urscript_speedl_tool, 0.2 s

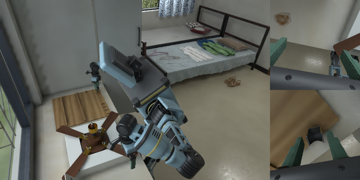R -354 1018 1498, 1 100 0, 13 0 99, 47. L -31 784 566, 0 100 1, -40 0 92, 110. Base. Camera 1089, 0 58 82, 100 0 0

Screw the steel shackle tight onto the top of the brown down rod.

speedl(in_tool([-0.002, -0.003, 0.071, 0.00, 0.01, -0.03]), a=5) # right
rq_move(146) # right
speedl(in_tool([0.000, 0.000, 0.000, 0.00, 0.00, 0.00]), a=5) # left
rq_move(0) # left
set_base([0.000, 0.000, 0.00])
